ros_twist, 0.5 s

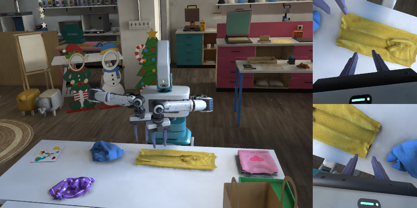R 321 -123 863, 0 -1 -100, 24 -97 1, 50. L 450 16 899, -17 -1 -99, -39 92 6, 52. Base. Camera 1930 280 1725, -92 -17 -35, -17 99 -4

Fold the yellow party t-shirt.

right_twist: {linear: {x: -0.017, y: 0.011, z: -0.043}, angular: {x: -0.01, y: 0.00, z: -0.36}}
right_gripper: {position: 0.050}
left_twist: {linear: {x: -0.008, y: -0.149, z: -0.052}, angular: {x: -0.06, y: 0.06, z: -0.53}}
left_gripper: {position: 0.052}
cmd_vel: {linear: {x: 0.000, y: 0.000}, angular: {z: 0.000}}
